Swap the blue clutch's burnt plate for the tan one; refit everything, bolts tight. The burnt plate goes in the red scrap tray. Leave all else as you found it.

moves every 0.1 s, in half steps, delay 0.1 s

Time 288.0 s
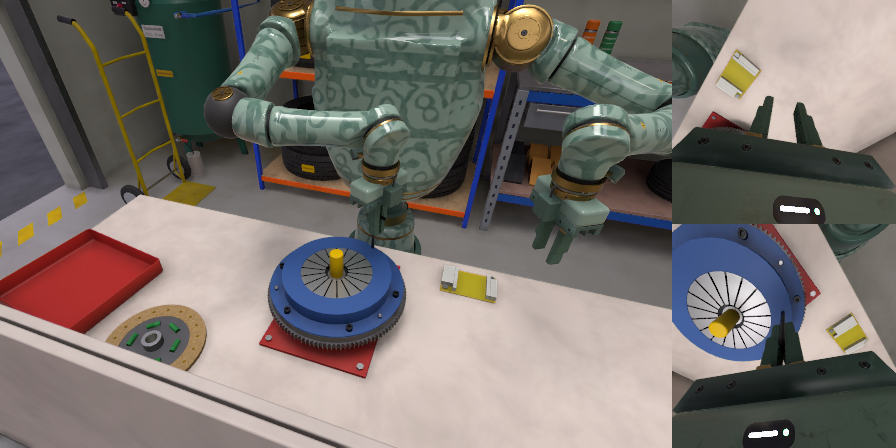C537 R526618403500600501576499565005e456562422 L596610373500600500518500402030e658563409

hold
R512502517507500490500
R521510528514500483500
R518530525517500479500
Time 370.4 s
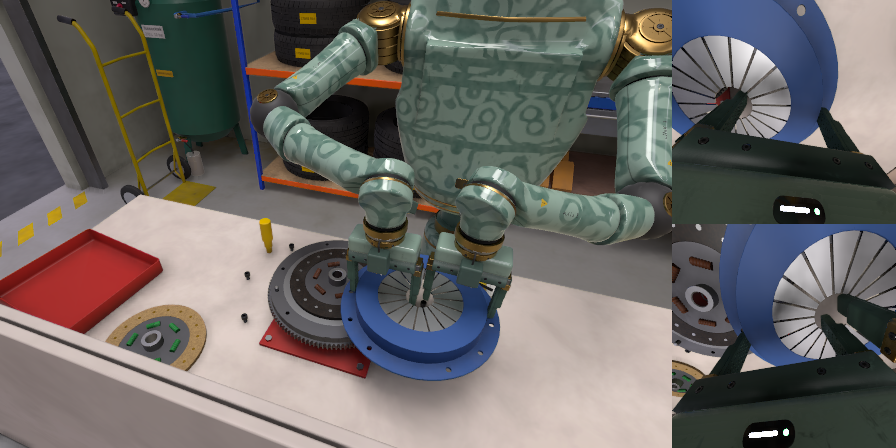C537 R527625366504600496592495462097e477564423 L557626360497600500594503465097e629586373

R510476469 L513484514
R513476466 L517484510
R517476464 L518484507
R518476461 L520484506
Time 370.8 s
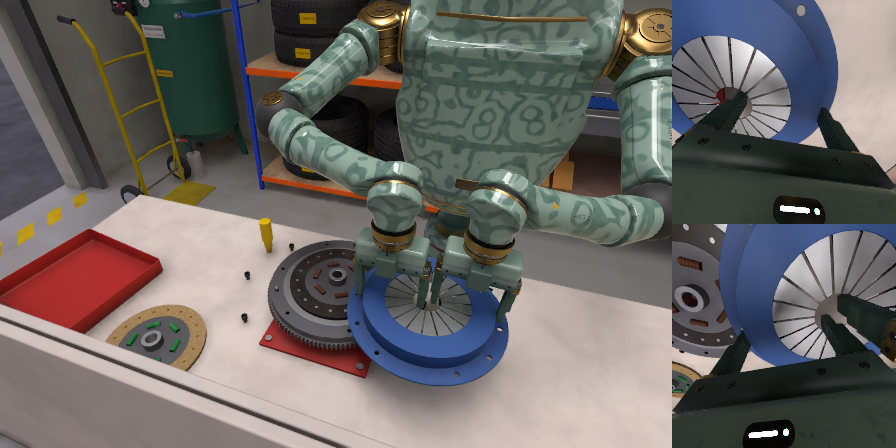C537 R530625363504600497592495462097e480564420 L560626357497600500594503465097e632586372

R518478461 L522486505e519502498
R518478461 L522486505
R518476461 L520484506
R518476461 L520484506
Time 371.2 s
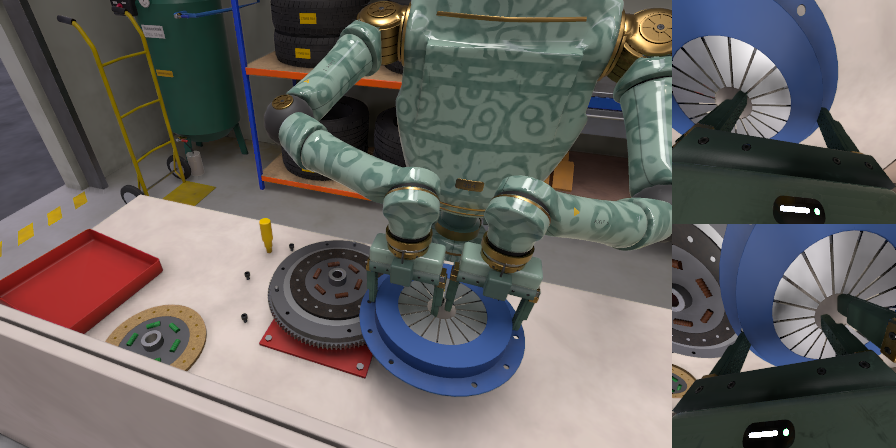C537 R536626359504600497593495462097e485564416 L565626353497600500594503465097e636586372

R518476461 L520484506
R518476461 L520484506
R518476461 L520484506
R518478461 L520486506
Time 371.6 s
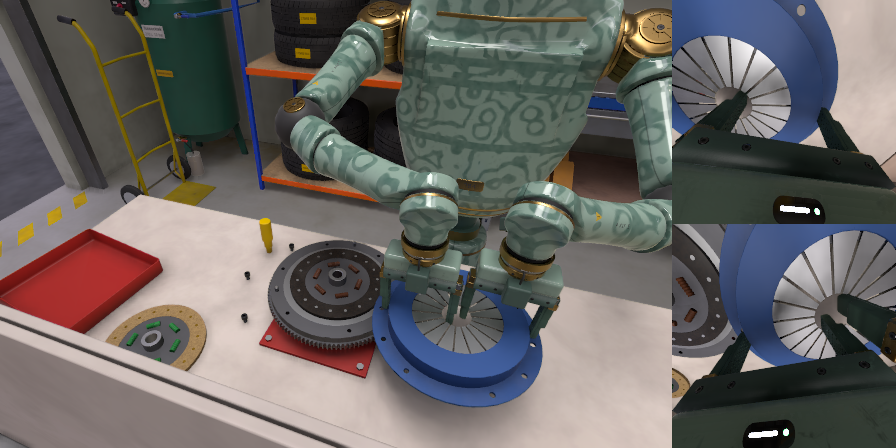C537 R541625355504600497593495463097e490564412 L571626349497600500594503466097e640586371

R518478461 L520486506
R518476461 L520484506
R516476462 L520484506e517498499
R516476462 L520484506
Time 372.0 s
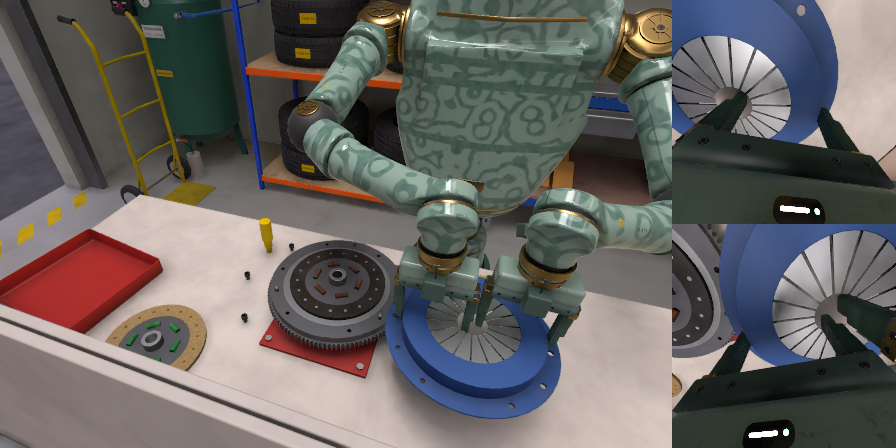C537 R547625351504600497593495463097e496564408 L576626345497600500594503466097e645585370

R516478462 L520486506
R515478460 L520486506
R516480462 L518490507
R512484464 L515494509
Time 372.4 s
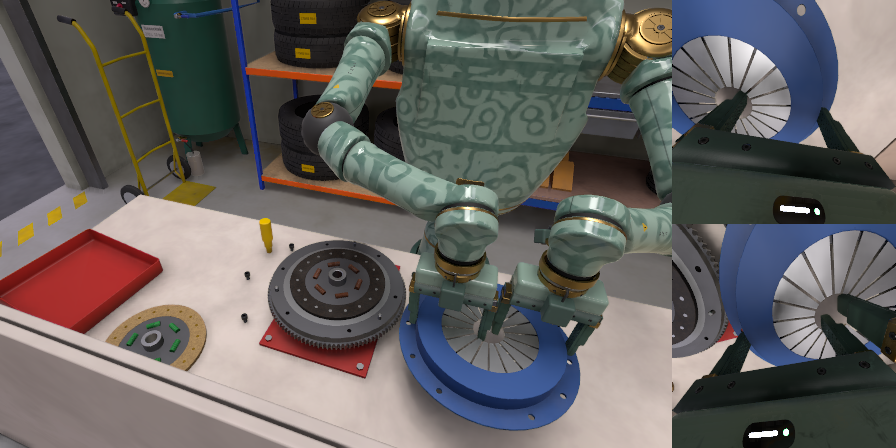C537 R552625347505600497593495463097e503564405 L581626341497600500594503466097e648585370

R509490467 L514498511
R503494472 L507502516
R495492509500500500500 L495492509500500500500
hold
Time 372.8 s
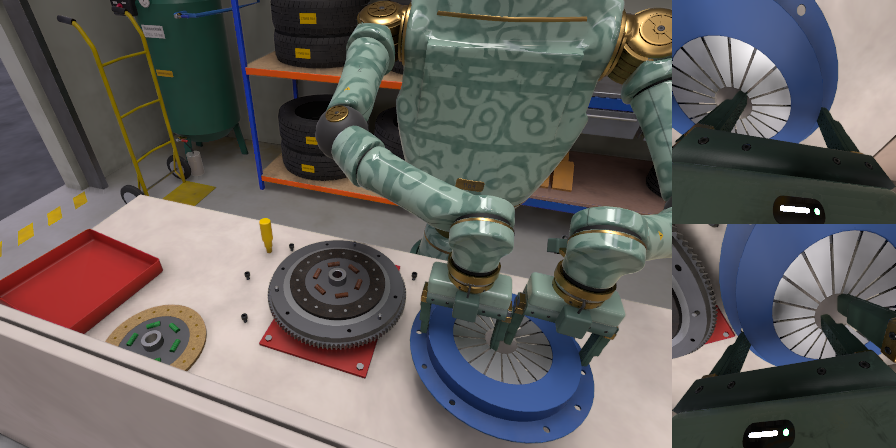C537 R556628344504600497593495463097e508565403 L585629338497600499594503466097e651586371

hold
hold
hold
hold
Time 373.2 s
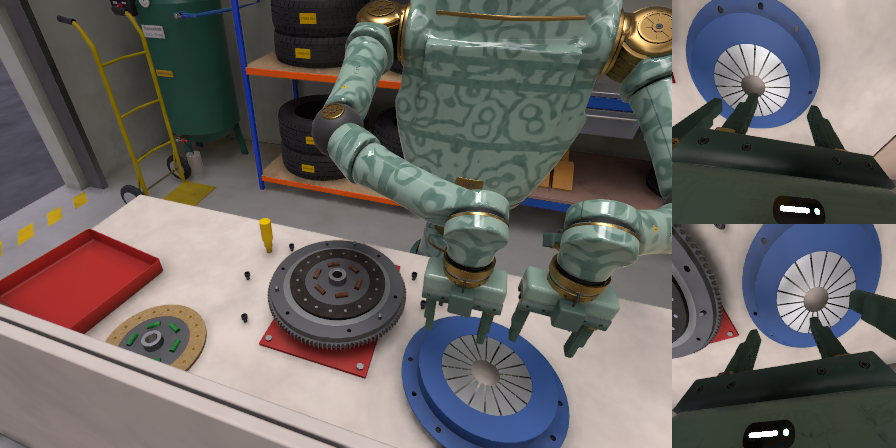C537 R554626346504600497593495463069e507564404 L584627340497600499594503466069e650585371

hold
R514494516493484499500 L526492508500512500532
R530490533483464497500 L555484515499526498500
R545488548472446497500 L587476523499540498500
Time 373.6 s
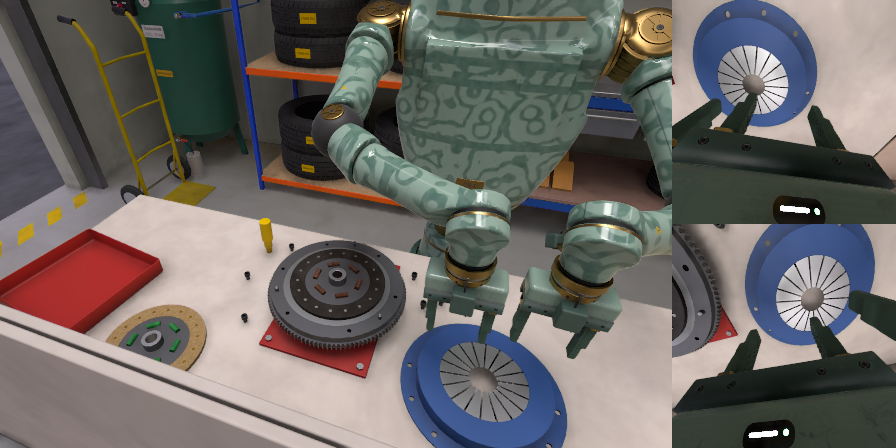C537 R555626346505600495594494467069e506565404 L586627340497600500593503463086e652585371

R555484559467432499483 L605470530499550498500e602488518
R560482565462426504500 L617466531499556498500e610484525
R560482565463430506500 L619466532501558497500e611476532
R550484552468444506500 L619468532503558497500e607468540
